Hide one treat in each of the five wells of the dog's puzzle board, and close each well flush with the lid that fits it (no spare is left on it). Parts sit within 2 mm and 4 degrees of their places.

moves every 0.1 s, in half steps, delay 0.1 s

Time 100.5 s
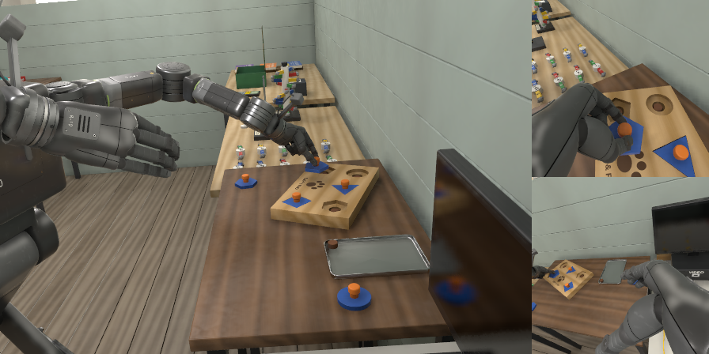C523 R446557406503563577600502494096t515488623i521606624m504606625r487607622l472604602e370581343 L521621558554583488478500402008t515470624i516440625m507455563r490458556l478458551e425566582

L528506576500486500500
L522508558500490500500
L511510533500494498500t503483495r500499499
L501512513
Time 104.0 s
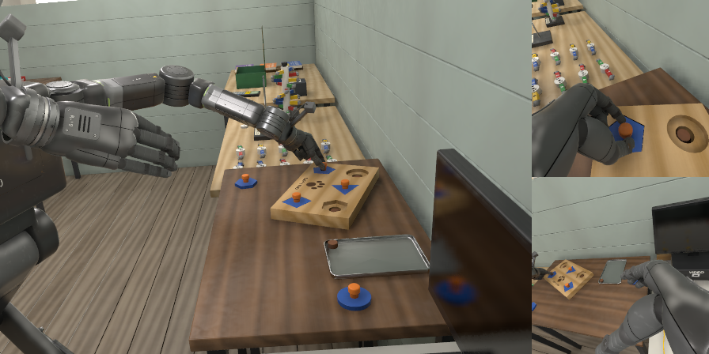C523 R446557406503563577600502494096t515488623i521606624m504606625r487607622l472604602e370581343 L526631574554584493487499401015t516475624i516434626m507456564r490458556l478458551e426569581

L426486500500504500500t500504500m500500506l500501503
L410490498500506500500t500501500m500501505r500500504l501503504
L400494498500506500500m500501504r500500502l501502503
L394496498500508500500r500500502l501501503
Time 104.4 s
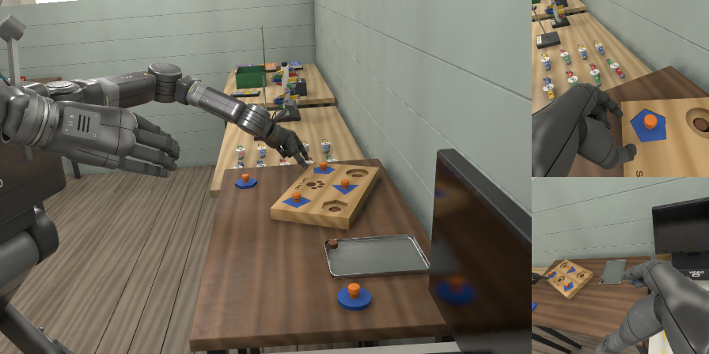C523 R446557406503563577600502494096t515488623i521606624m504606625r487607622l472604602e370581343 L512629574554584491485500401028t515483624i515423626m507456572r490460563l478461556e416567589

L394498498500508500500r500500502
L394500496500508500500
L394502496500508500500l500499501e411494531
L402504498500506500500
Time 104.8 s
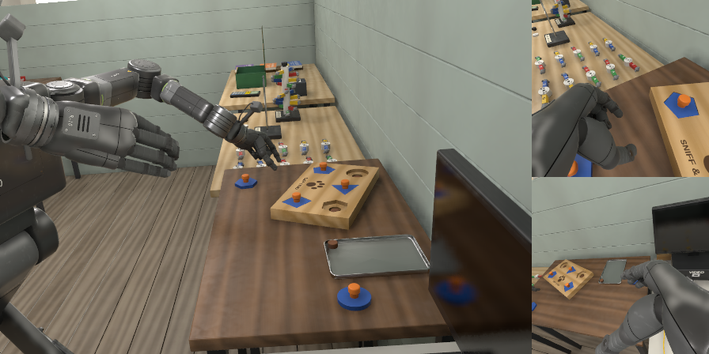C523 R446557406503563577600502494096t515488623i521606624m504606625r487607622l472604602e370581343 L490629574554584489480500402028t515483624i515423626m507457574r490460566l479462559e398565597

L413508496500506500500
L431510499
L451510499500504500500
L474506498
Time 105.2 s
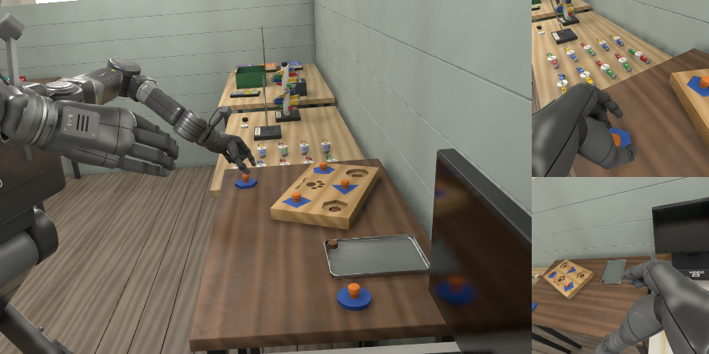C523 R446556406503563577600502494096t515488623i521606624m504606625r487607622l472604602e370581343 L472630573554583487476500403028t515483624i515423626m507457574r490459566l479461559e383563600

L490502498
hold
hold
hold
hold
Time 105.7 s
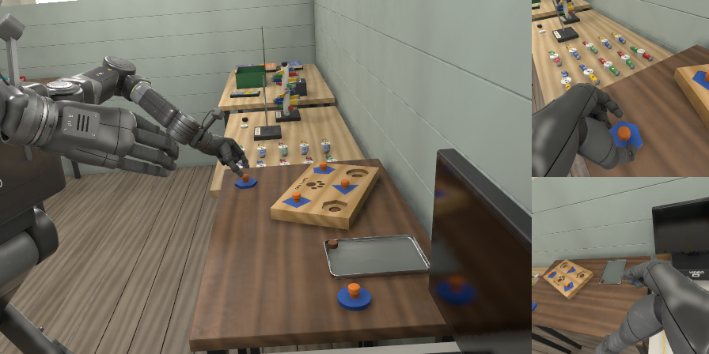C523 R446556406503563577600502494096t515488623i521606624m504606625r487607622l472604602e370581343 L469631573553583486475500403028t515483624i515423626m507457574r490459566l479461559e380562601

hold
L502498498
hold
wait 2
L500522502t500497500i500503500
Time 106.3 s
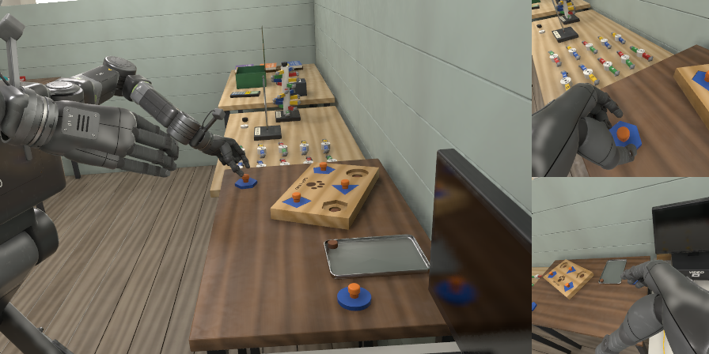C523 R446557406503563577600502494096t515488623i521606624m504606625r487607622l472604602e370581343 L469631573553583486475500403028t515483624i515423626m507457574r490459566l479461559e381562601

L501542506t500492500i500509500
L499536506t500488500i500513500
L500514502t500489500i500513500
Lt500490500i500506500
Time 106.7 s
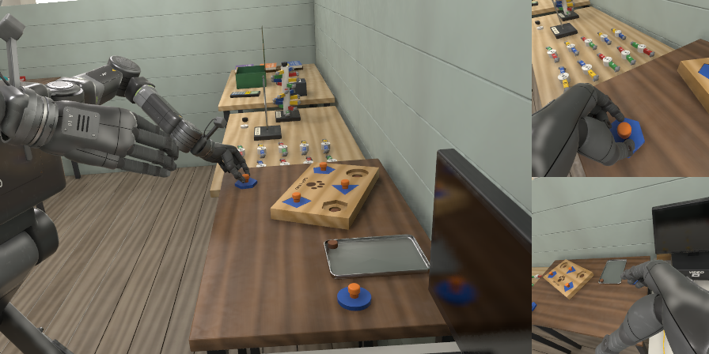C523 R446557406503563577600502494096t515488623i521606624m504606625r487607622l472604602e370581343 L469638575553583486475500403014t515474624i515433626m507457574r490459566l479461559e383563600

Lt500497500i501506500
Lt500499499i501505498
L500494498t501493497i502512496m500500498r500500498l500500499
L503478495t501485495i502516494m500500497r500500497l501500497
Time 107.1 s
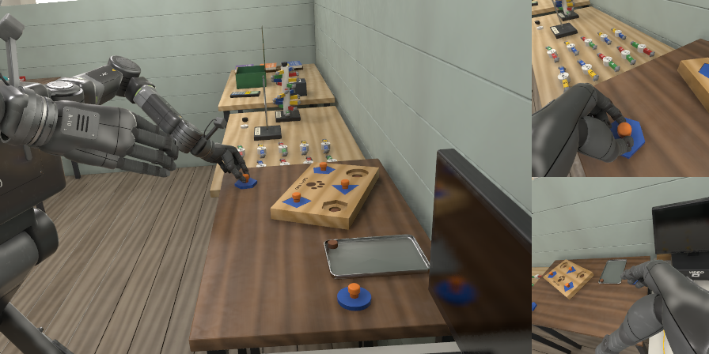C523 R446556406503563577600502494096t515488623i521606624m504606625r487607622l472604602e370581343 L469638575553583486475500403009t515472624i516439626m507457574r490459566l479461559e384563600

L509460490t502483495i502515495m500500497
L517438477500498500500t502483495m500500497r500500497l501499497
L530426466500496500500i503515495m500500497r500500497
L550434444500496500500m500500497l500500498
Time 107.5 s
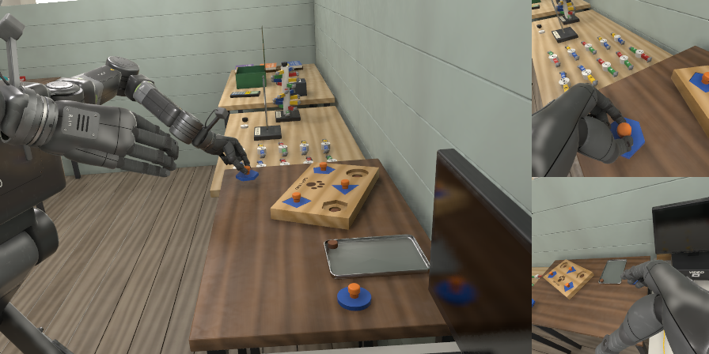C523 R446556406503563577600502494096t515488623i521606624m504606625r487607622l472604602e370581343 L472629572553583487476500403007t515470624i516440625m507457570r490460562l479460556e383563600

L568452427500496500500m500500497r500500497l500500498
L579474415500496500500
L581488414500494500500m500500497r500499497l500499498
L582496412500494500500
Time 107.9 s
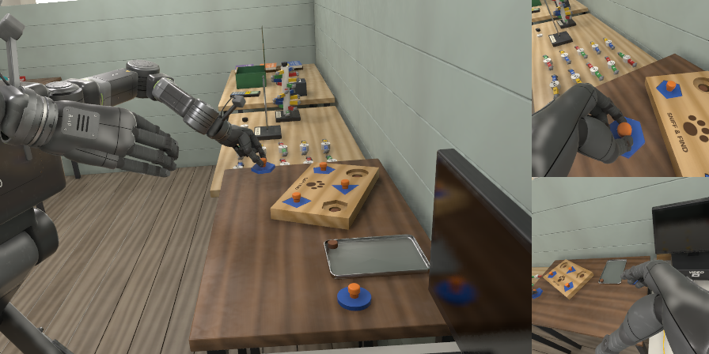C523 R446557406503564577600502494096t515488623i521606624m504606625r487607622l472604602e370581343 L486621557554584488479500402007t515470624i517440625m507456567r491460559l479460553e400565596

L582496412500494500500e616506432
L579496413m500499498r499499498l500499499e606504424
L579496413500496498500e596500419
L577502413500494500500
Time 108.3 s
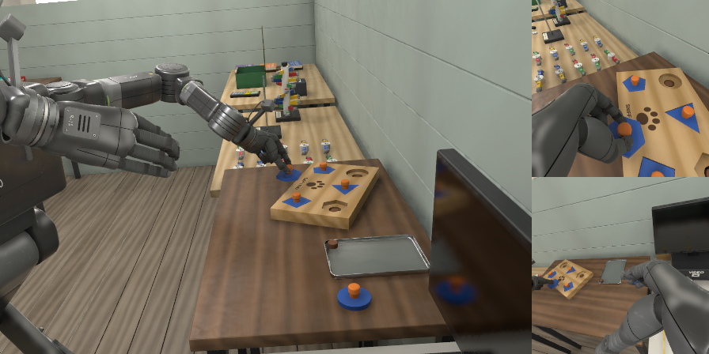C523 R446557406503564577600502494096t515488623i521606624m504606625r487607622l472604602e370581343 L501620542554584490482500402007t515470624i517440625m507456564r490459557l479459552e424567583

L579500413500494498500
L577502415500496498500
L572506420500496498500
L560508434e546506414
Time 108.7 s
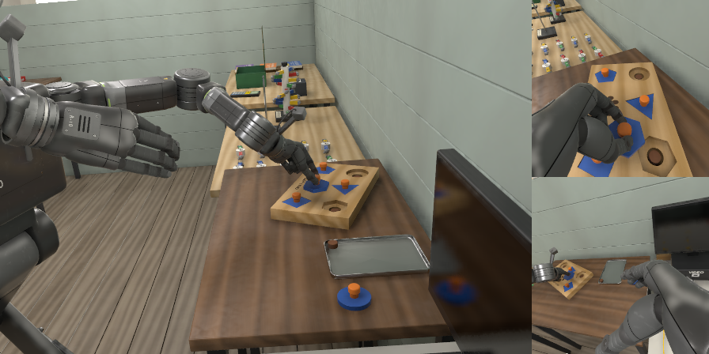C523 R446557406503563577600502494096t515488623i521606624m504606625r487607622l472604602e370581343 L520622522554584492486500401008t515470624i517440625m507455563r490458556l478458551e441568564

L545510449500498500500t503484495r500499499l500500499
L525512473
L506516491
L500510502
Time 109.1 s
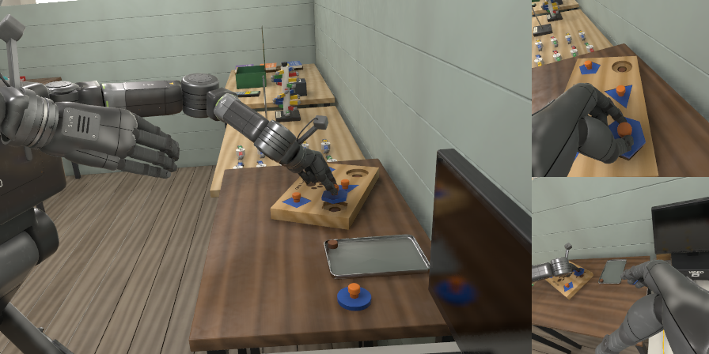C523 R446557406503563577600502494096t515488623i521606624m504606625r487607622l472604602e370581343 L528625513554584493488500401008t516470624i517440625m507455563r490457556l478458551e448570549

hold
hold
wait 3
L496496501
hold
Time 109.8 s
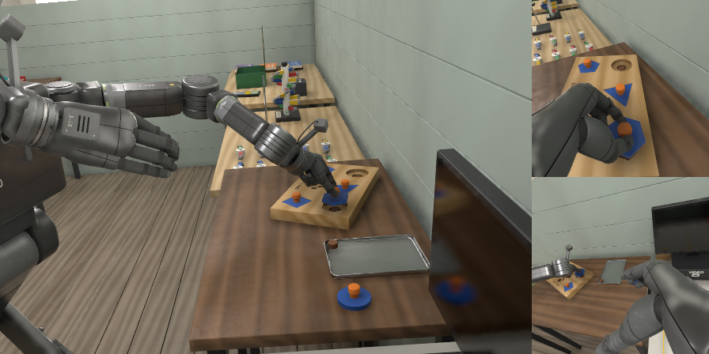C523 R446557406503563577600502494096t515488623i521606624m504606625r487607622l472604602e370581343 L528626513554584493488500401008t516470624i517440625m507455563r490457555l478458551e448571549

hold
hold
L497508503500498500500
L499520504500496502500
L500524502500496502500
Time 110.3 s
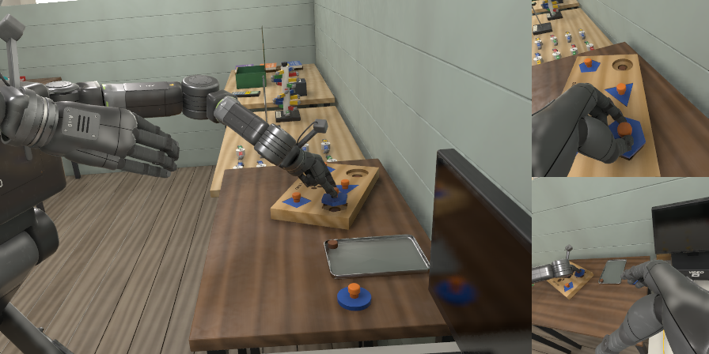C523 R446557406503563577600502494096t515488623i521606624m504606625r487607622l472604602e370581343 L528627514554584494488500401008t516470624i517440625m507455563r490457555l478458551e448571549

L498520500
L498516502
L498514502t503484495
hold
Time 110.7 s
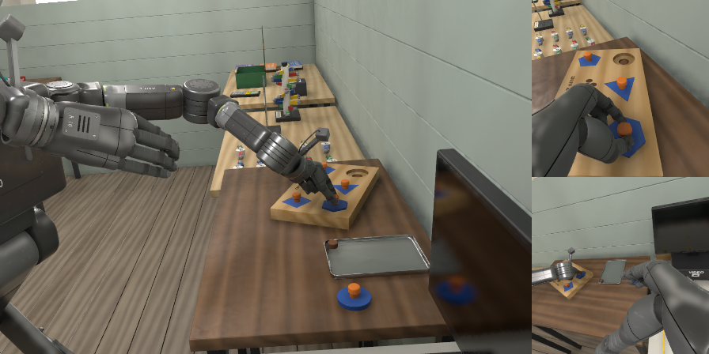C523 R446557406503563577600502494096t515488623i521606624m504606625r487607622l472604602e370581343 L528632514554584494490500401008t516470624i517440625m507455563r490457555l478458551e449574548

hold
hold
Lt502488497i501512496
L498496500t501496499i500504499
Lt500501500i500499500
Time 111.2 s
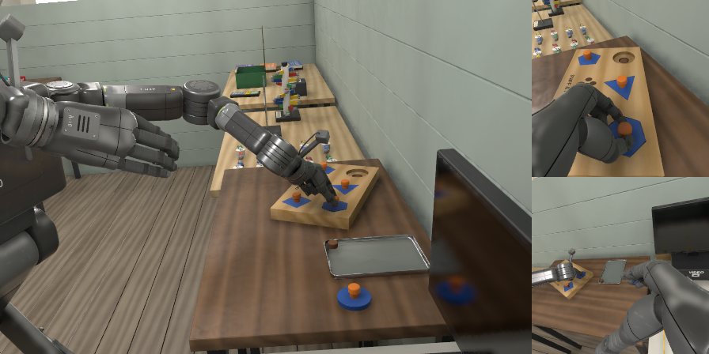C523 R446557406503563577600502494096t515488623i521606624m504606625r487607622l472604602e370581343 L528632514554584494490500401008t517470624i517439625m507455563r490457555l478458551e449574548

L498496500t500501500i500499500
L498494500t500502500i500499500
L498490500t500502500i500498500
L498474498t500505500i500493500m500500502r500501502l500501501
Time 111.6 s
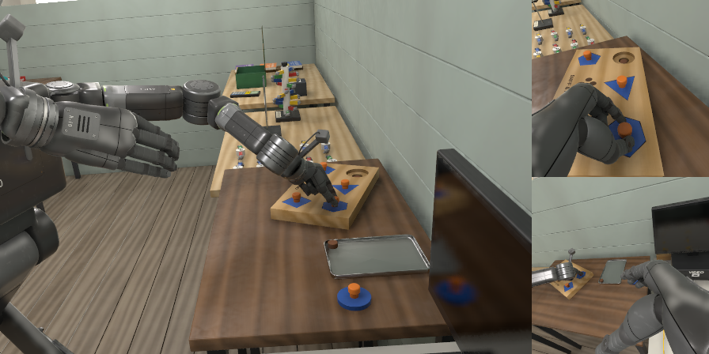C523 R446557406503563577600502494096t515488623i521606624m504606625r487607622l472604602e370581343 L528632514554584494490500401011t516472624i516437626m507455563r490457555l478458551e449574548

L498460489500502500500t499511500i499488500m500501506
L497456460500508500500i499488500m500502507r500500505l500501504e507478487
L495462431500516500500t499506500m499501507r500501504e513480470
L495476405498522498500m499500505r500501507l501501506e516490456
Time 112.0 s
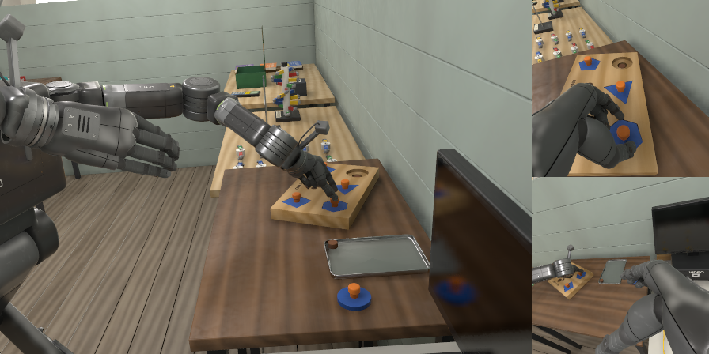C523 R446557406503563577600502494096t515488623i521606624m504606625r487607622l472604602e370581343 L528626511553584493488500401025t516481624i516426626m507457568r490458558l478459552e449571547

L497486388498526498500e517498444
L496494382500526498500m500499502r500501504l501501504e514502438
L498496385500526498500r500500502e513502433
L495498386498526498500r500500501e511504433
